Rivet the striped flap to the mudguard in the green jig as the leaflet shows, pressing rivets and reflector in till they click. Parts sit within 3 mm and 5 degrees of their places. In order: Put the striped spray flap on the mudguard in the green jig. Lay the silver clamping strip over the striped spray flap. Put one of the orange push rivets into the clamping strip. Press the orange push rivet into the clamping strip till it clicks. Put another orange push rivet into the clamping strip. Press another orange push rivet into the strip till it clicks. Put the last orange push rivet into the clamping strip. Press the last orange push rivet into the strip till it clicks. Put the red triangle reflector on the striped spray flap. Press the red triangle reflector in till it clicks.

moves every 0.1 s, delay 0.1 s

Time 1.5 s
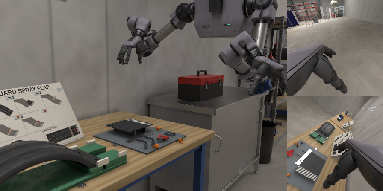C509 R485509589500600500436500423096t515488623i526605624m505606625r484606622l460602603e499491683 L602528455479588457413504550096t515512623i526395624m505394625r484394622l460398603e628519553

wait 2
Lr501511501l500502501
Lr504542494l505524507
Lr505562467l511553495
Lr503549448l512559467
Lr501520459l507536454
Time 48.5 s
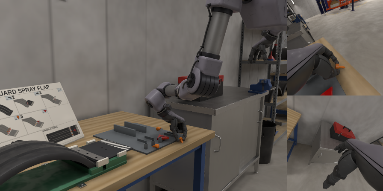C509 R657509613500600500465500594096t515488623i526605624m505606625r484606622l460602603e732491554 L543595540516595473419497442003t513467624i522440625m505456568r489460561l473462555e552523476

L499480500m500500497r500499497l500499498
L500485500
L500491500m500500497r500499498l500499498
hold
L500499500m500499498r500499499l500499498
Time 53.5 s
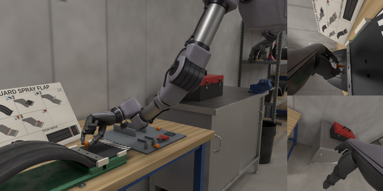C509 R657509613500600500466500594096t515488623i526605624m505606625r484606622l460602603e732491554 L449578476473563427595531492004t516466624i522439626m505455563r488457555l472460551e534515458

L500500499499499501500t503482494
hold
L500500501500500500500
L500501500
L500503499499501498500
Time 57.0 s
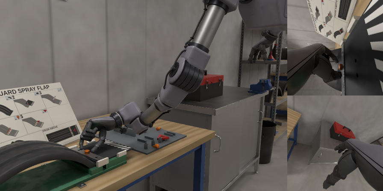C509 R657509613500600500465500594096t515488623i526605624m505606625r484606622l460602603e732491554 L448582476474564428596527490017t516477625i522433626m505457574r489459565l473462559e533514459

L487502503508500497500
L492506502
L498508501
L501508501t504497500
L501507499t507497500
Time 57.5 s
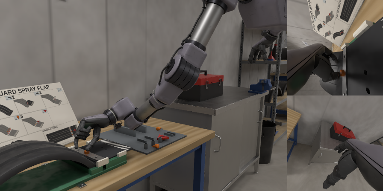C509 R657509613500600500465500594096t515488623i526605624m505606625r484606622l460602603e732491554 L443583477476570433597525492015t509475624i522433626m505457574r489459565l473462559e531513460

L500506498t509497500
L501506498t511497500
L503505500t512497500
L503505501t513496500
L500505502t514496501
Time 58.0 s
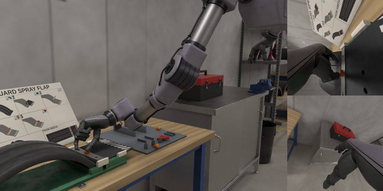C509 R657509613500600500465500594096t515488623i526605624m505606625r484606622l460602603e732491554 L444584477477570433597524492014t509474624i522433626m505457574r489459565l473462559e531514460

L499505502t515497501
L500505501t517496500
L502501500t518494500
L502493500t519494500
L501486501t517494499
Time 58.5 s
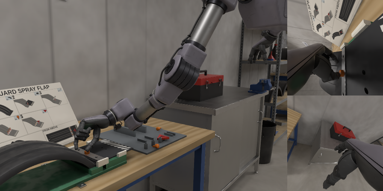C509 R657509613500600500465500594096t515488623i526605624m505606625r484606622l460602603e732491554 L444583476477570432597524492015t512475625i522433626m505457574r489459565l473462559e531513458

L500481504
L499483505t507494498
L500491500t493501500
Lt491504501
Lt490504501
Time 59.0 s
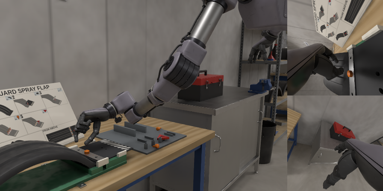C509 R657509613500600500466500594096t515488623i526605624m505606625r484606622l460602603e732491554 L444576477476571433597525492010t522470624i522433626m505457574r489459565l473462559e529511454

hold
L500500500501499500500t497503500i500498500
L500499500503498501500
L503498502506495502500
L508498503510491503500
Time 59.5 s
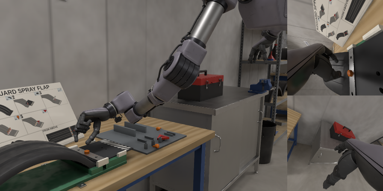C509 R657509613500600500466500594096t515488623i526605624m505606625r484606622l460602603e732491554 L444576477477572435596526495016t515475624i522431626m505457574r489459565l473462559e529511453

L515498505513489503500
L522499508514488504500
L530500512514487504500
L536502515514487504500
L541503517515487503500
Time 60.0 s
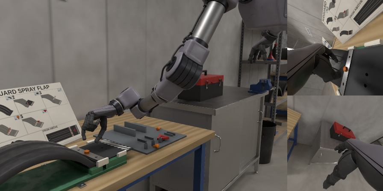C509 R657509613500600500466500594096t515488623i526605624m505606625r484606622l460602603e732491554 L455576482483585449593531521017t515476624i522431626m505457574r489459565l473462559e534512451

L545504518515487503500
L549505520515487504500
L551505521514487504500
L552506521514487503500
L553507522514487503500
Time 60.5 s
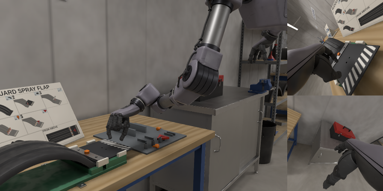C509 R657509613500600500466500594096t515488623i526605624m505606625r484606622l460602603e732491554 L479578493486594470583528549017t515476624i522431626m505457574r489459565l473462559e550519453

L551508521514487503500
L551508521515487504500
L548507520515487504500
L544507517515487503500
L539507515515487503500
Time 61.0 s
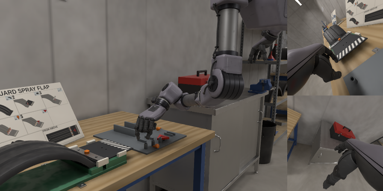C509 R658509613500600500466500594096t515488623i526605624m505606625r484606622l460602603e732491554 L505582505483598492567517572017t515476624i522431626m505457574r489459565l473462559e572523459

L535508513515487504500
L528507511514488504500
L520506507514489503500
L512505504512490503500
L506503501508493502500
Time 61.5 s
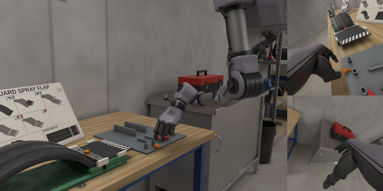C509 R657509613500600500465500594096t515488623i526605624m505606625r484606622l460602603e732491554 L519585511476596513549501587017t515476624i522431626m505457574r489459565l473462559e585522460

L502502500504496501500
hold
hold
hold
L495505503
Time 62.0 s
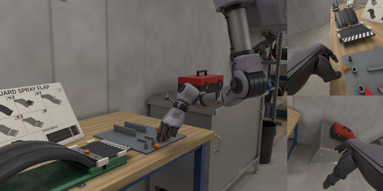C509 R657509613500600500465500594096t515488623i526605624m505606625r484606622l460602603e732491554 L520586511474595516544497590017t515476624i522431626m505457574r489459565l473462559e585521459

L491511505501500500500
L488517506
L490520504
L495516503
L499510501
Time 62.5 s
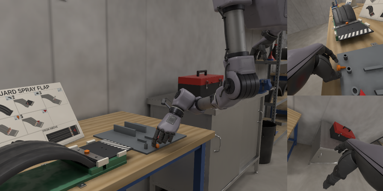C509 R657509613500600500466500594096t515488623i526605624m505606625r484606622l460602603e732491554 L516594514474595517544496590017t515476624i522431626m505457574r489459565l473462559e580523463

hold
hold
hold
Lt500496500i500504500
Lt500494500i499506500
Li499506500
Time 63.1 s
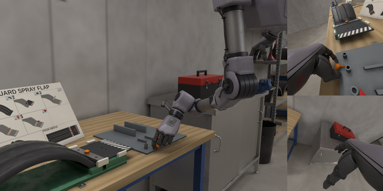C509 R657509613500600500465500594096t515488623i526605624m505606625r484606622l460602603e732491554 L516595514474595517544496590014t515474624i522433626m505457574r489459565l473462559e579523463

Lt500495500i499506500
Lt500496500i499506500
Lt500496500
Lt500494498i499508497
Lt501487496i499514494m500500497r500500497l500500498
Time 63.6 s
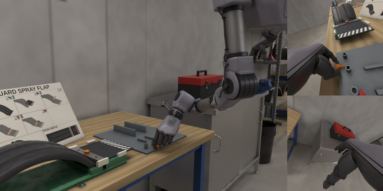C509 R657509613500600500465500594096t515488623i526605624m505606625r484606622l460602603e732491554 L516595514474595517544496590006t515469625i522439627m505457574r489459565l473462559e579523463

Lt502481493i498519491
Lt504482494i499517493m500500497r500500497l500500498
L500499500t505481494i499518493m500500497r500500497l500500498
L500496500m500500497l500500498
L500490500m500500497r500500497l500500498
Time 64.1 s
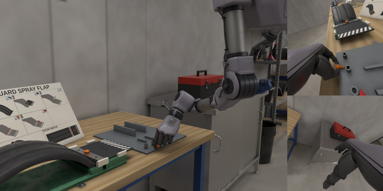C509 R657509613500600500465500594096t515488623i526605624m505606625r484606622l460602603e732491554 L516595514474595517544496590004t513468624i521441626m505457569r489459561l473462556e580523463

L500483500
L500480500m500500497r500499497l500499498
L500481500
L500487500m500500497r500499498l500499498
hold
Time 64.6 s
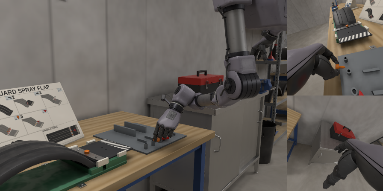C509 R657509613500600500465500594096t515488623i526605624m505606625r484606622l460602603e732491554 L516586514474595517544496590004t513468624i521441626m505457565r488458557l473461553e581522461

Lm500499498r500499499l500499498
hold
L500500500
L499499500498501500500
L498496500495503499500
L495494498492506498500
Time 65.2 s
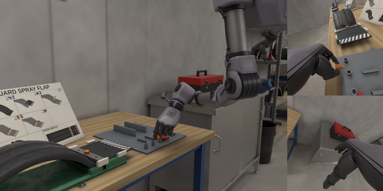C509 R657509613500600500466500594096t515488623i526605624m505606625r484606622l460602603e732491554 L515585513474595516545498589004t513468624i521441626m505456563r488457556l472460551e580523462

L491492495488509497500
L486491491485511496500t506481493m500499500
L481490488484512496500
L476491484485512496500
L472493480485512496500
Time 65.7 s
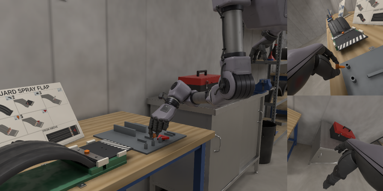C509 R657509613500600500465500594096t515488623i526605624m505606625r484606622l460602603e732491554 L509581509481598497560514579005t515467624i522441626m505455563r488457556l472460551e573523461

L468494477484512496500
L466494476484512496500
L465495475485512496500
L463496473484512496500
L462498472484512496500
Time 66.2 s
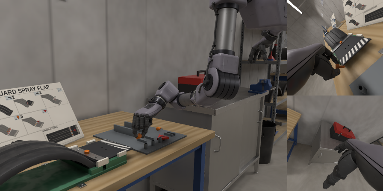C509 R657509613500600500465500594096t515488623i526605624m505606625r484606622l460602603e732490554 L493578495486596474577527558005t515467624i522440626m505455563r488457556l472460551e557520453

L462498472484512496500
L463498472485512496500
L465499474485512497500
L466501475485512497500t504482494i498520491
L468501477485512496500
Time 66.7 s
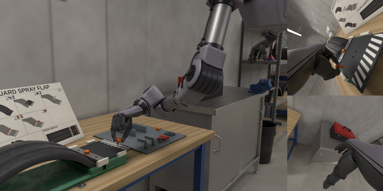C509 R657509613500600500465500594096t515488623i526605624m505606625r484606622l460602603e732491554 L474577480485586451589534532005t515467624i522440626m505455563r488457556l472460551e543515447

L471502478485512496500
L475502481485512496500
L481503485485512496500
L485504489484512496500
L490504493486511497500
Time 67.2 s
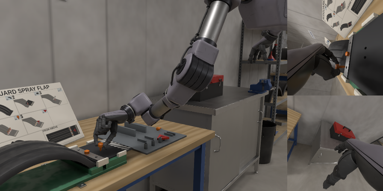C509 R657509613500600500465500594096t515488623i526605624m505606625r484606622l460602603e732491554 L460578470479571433595531503005t515468624i521441626m505455563r488457556l472460551e538512445

L495504497490509498500
L498502499494505499500
hold
L500500500500501500500
hold
